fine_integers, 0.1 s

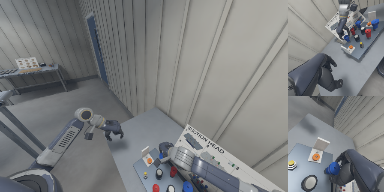R 433 -14 145, 0 0 -100, 87 50 0, 26, tips 15 18 125, 15 75 126, 6 44 72, -10 40 64, -21 39 58. L 418 275 241, 0 0 -100, -50 86 0, 29, tips 15 -16 124, 15 -77 125, 6 -44 74, -10 -40 66, -21 -39 60. Base. Camera 120 23 765, 82 21 -54, 25 -97 0
43309,-1413,14453,-15769,-27136,6,2600,1497,1825,12482,1495,7480,12574,629,4370,7208,-961,4042,6421,-2110,3926,5823,41830,27484,24146,8162,-30319,63,2921,1524,-1612,12400,1521,-7689,12526,640,-4377,7411,-963,-4018,6624,-2084,-3881,5985,0,0,0

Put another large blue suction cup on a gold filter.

43227,-1394,16301,-15773,-27128,-15,3066,1502,1509,12483,1492,7783,12573,623,4376,7257,-966,4050,6465,-2136,3923,5861,41831,27489,24147,8161,-30319,55,2932,1532,-1615,12401,1544,-7768,12512,637,-4305,7368,-966,-4019,6630,-2058,-3883,5994,-14,7,2
